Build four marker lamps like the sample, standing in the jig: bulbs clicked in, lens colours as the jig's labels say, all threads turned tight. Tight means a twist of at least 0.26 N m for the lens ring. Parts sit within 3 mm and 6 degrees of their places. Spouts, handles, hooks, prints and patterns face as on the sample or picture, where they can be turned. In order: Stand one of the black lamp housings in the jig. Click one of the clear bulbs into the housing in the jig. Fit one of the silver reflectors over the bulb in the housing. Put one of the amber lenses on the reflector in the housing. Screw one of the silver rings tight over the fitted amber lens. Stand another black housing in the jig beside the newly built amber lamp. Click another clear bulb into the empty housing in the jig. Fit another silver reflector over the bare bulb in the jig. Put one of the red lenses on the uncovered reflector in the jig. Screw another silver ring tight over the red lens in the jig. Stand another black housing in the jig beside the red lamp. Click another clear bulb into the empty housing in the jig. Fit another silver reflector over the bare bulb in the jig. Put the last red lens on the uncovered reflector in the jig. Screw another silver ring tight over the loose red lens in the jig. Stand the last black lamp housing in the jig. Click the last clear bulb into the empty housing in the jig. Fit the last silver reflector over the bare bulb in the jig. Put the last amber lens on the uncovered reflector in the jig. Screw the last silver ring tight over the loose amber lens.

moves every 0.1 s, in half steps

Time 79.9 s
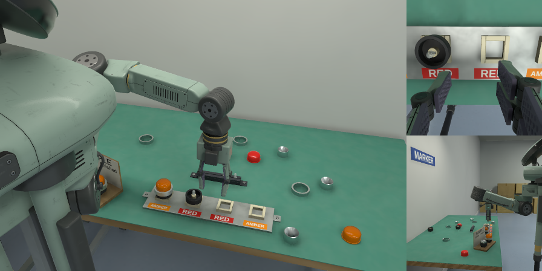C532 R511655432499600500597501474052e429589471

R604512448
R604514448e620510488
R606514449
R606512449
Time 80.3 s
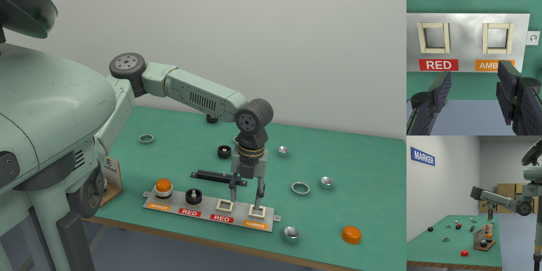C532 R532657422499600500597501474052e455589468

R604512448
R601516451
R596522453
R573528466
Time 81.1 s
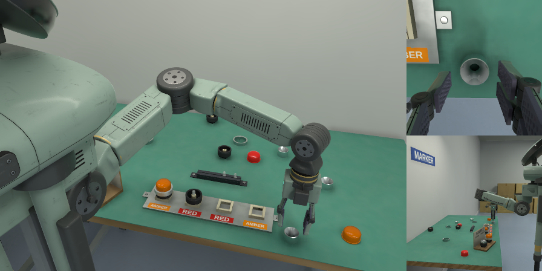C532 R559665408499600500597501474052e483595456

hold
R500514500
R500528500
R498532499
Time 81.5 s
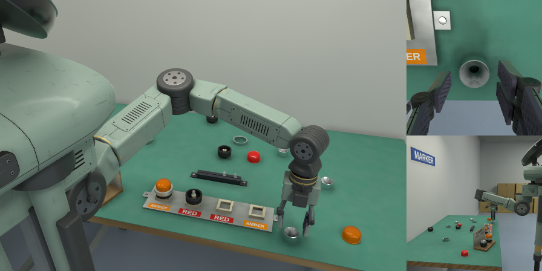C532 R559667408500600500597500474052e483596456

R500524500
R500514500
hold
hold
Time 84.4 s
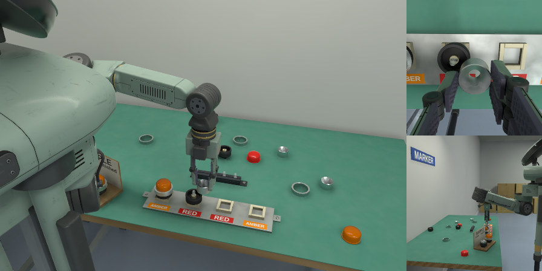C532 R499654439501600500597499474036e414590469

R463518521
R483512510
hold
hold
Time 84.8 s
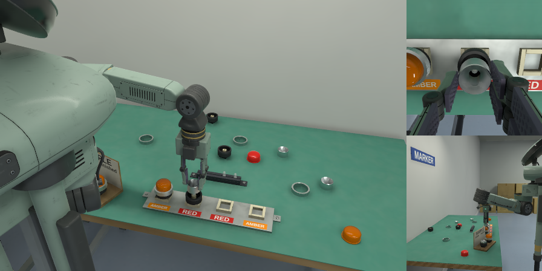C532 R494657442500600500597500474036e408592468

hold
R500514500
R500528500
R501534498
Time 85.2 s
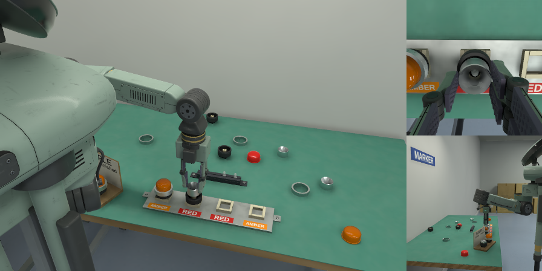C532 R494660442500600500597501474036e408593469

R501530498
R500526500
R500520500
R500510500
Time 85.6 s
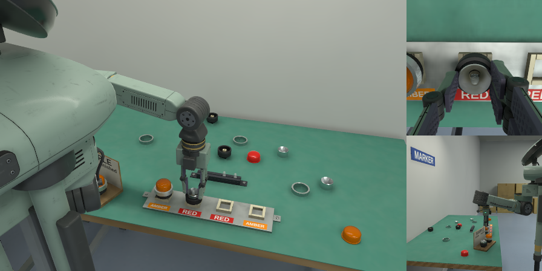C532 R494665442500600500597500474036e409595469

hold
R500502500
hold
R500502500500500500523
hold
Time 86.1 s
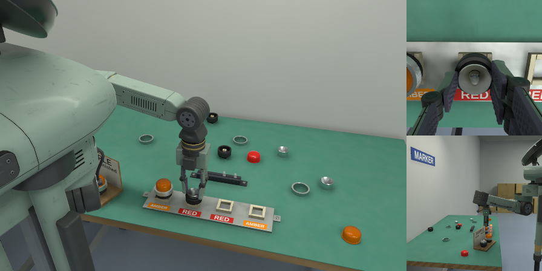C532 R494665442500600500597500474041e409595469

hold
hold
hold
hold
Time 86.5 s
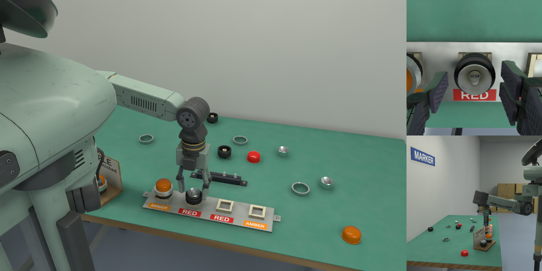C532 R494665442500600500597500474059e409595469

R500496500
R500480500
R499460502e493488495
R489436506e480482490
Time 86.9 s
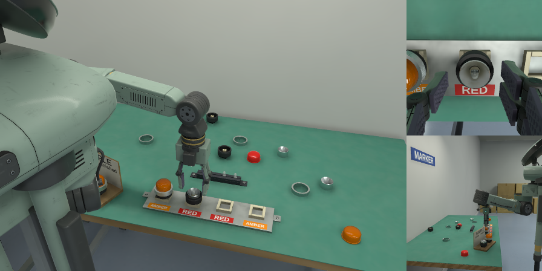C532 R494660442500600500597500474059e408594469

R475420513
R447428528
R423448539
R404468549
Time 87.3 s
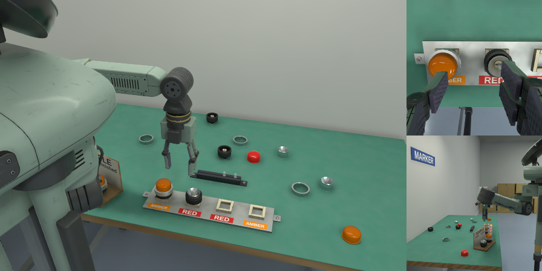C532 R482646448500600500597500474059e396590463

R398482551e390528447
R395488554e392536442
R395490554e404536438
R398490553e414510427
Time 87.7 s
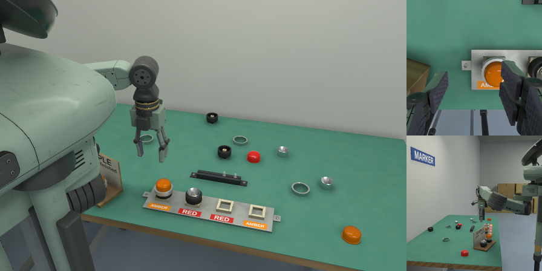C532 R461644459501600500597499474059e374597451

R398492551e425492421
R398490553e430490419
R398490553e442480417
R398490553e453488426
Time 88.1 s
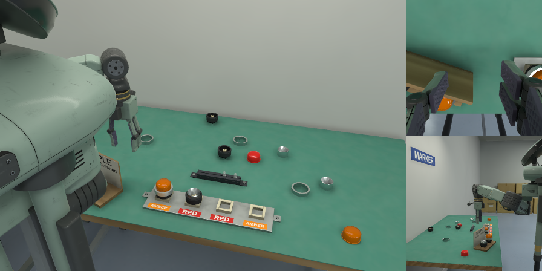C532 R440642469500600500597500474059e360595435

R398490551e461502438
R398490553e466498440
R397490554e475482442
R397490554e481486453
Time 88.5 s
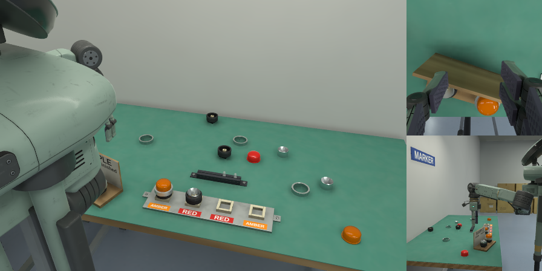C532 R419639480500600500597500474059e353594422

R400490551
R400490551
R398492553e494492478
R398498553e499482482
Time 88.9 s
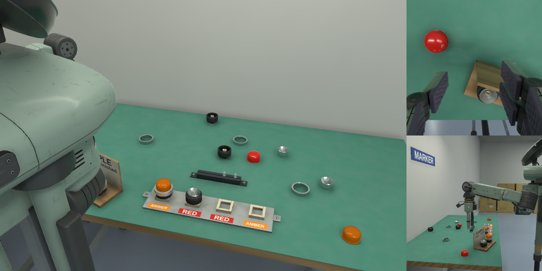C532 R398638490500600500597499474059e350594416

R403510550e498490488
R419542544
R440576534
R469600517
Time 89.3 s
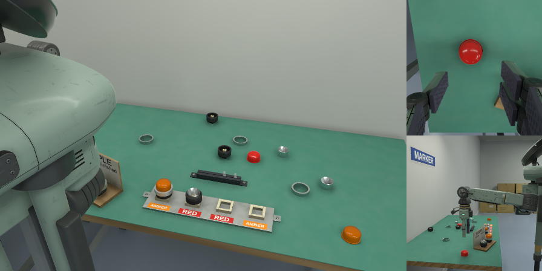C532 R383648498500600499597500474059e349596415

R491606507
R502590501
R502566501
R502534501
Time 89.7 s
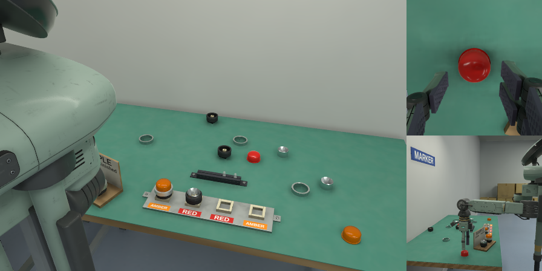C532 R382664499500600500597500474059e348605415

hold
R502500501
R500500500
R500504500
R500522500
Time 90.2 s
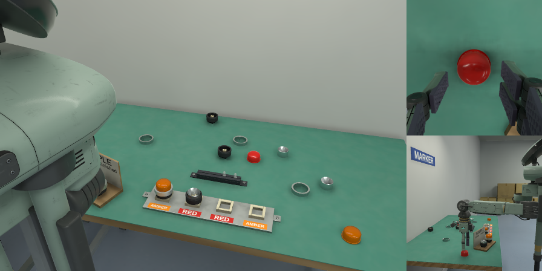C532 R383665499500600500597500474059e348606415

R500540500
R499544502
R500534500
R500518500
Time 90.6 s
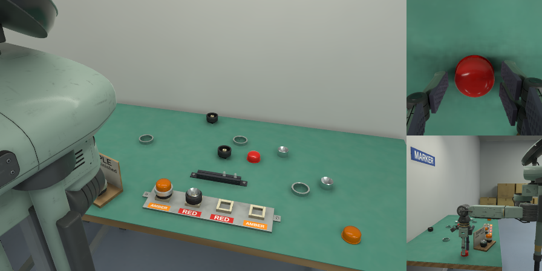C532 R382673499500600500597500474059e347610416

hold
hold
R500500500
R500500500500500500478
hold
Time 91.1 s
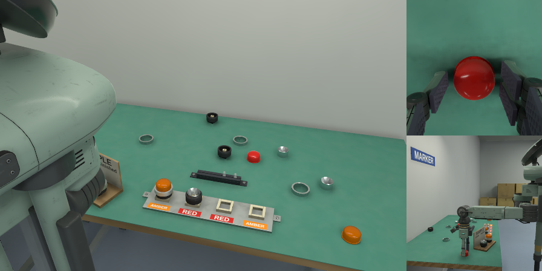C532 R382674499500600500597500474058e347610415

hold
hold
hold
hold
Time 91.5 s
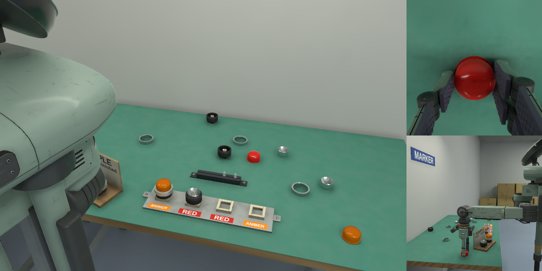C532 R382674499500600500597500474043e347610415

R500496500500500500493
R500478500
R500456500
R500430500
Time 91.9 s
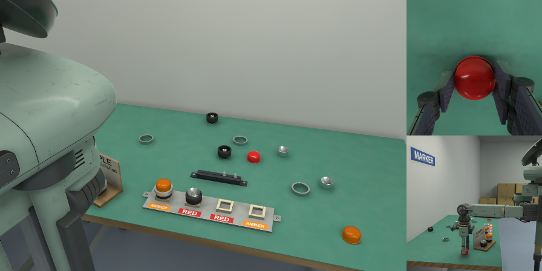C532 R382669499500600500597500474043e347608415

R500412500
R500398500
R503394499
R516394492
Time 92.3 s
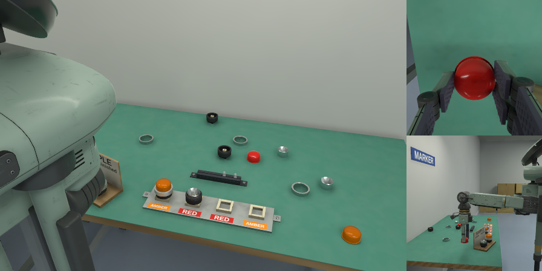C532 R383650499500600500597500474043e349598415

R534402482
R561434469
R584466459
R596494451
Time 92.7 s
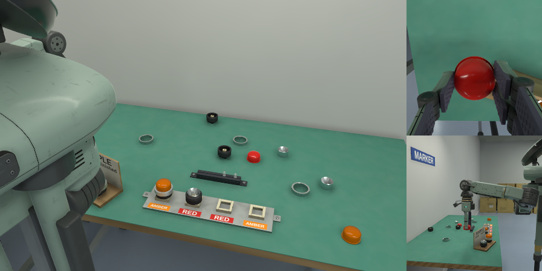C532 R394635493499600501597501474043e351589415

R600506449
R600512449
R602512449e510496522
R602512449
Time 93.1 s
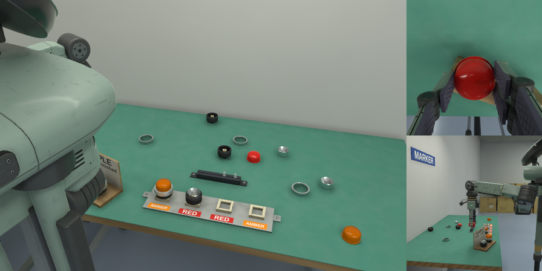C532 R414637483499600501597501474043e353587417

R602512449
R602512449
R602512449
R602512449e530510563
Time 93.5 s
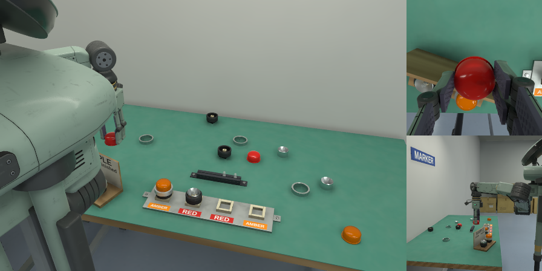C532 R435639472499600500597501474043e358583424

R600512449e536514569
R599512450e545504569
R599512450e557504576
R602510449e566506580
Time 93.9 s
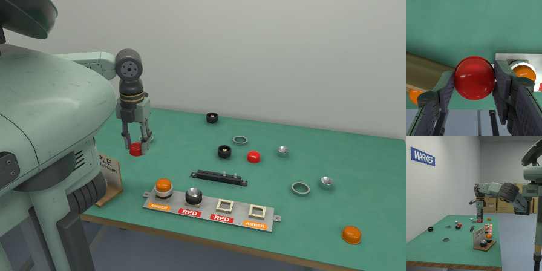C532 R455641462499600500597501474043e368584439

R599512450e574512581
R600512449e583512581
R599512450e592498569
R596514451e598506565
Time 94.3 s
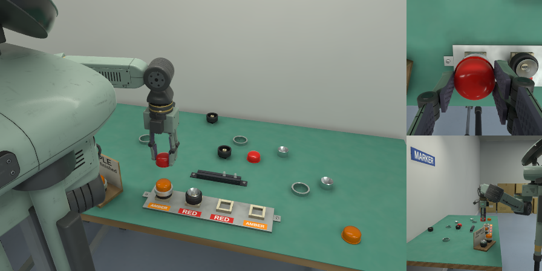C532 R475644452499600500597501474043e385585455

R596522451e605520566
R582546459e594526555
R563564468
R537568479
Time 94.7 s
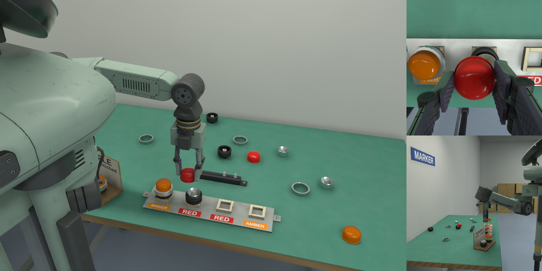C532 R492652443499600500597501474043e405588466

R517556490
R503532499
hold
hold
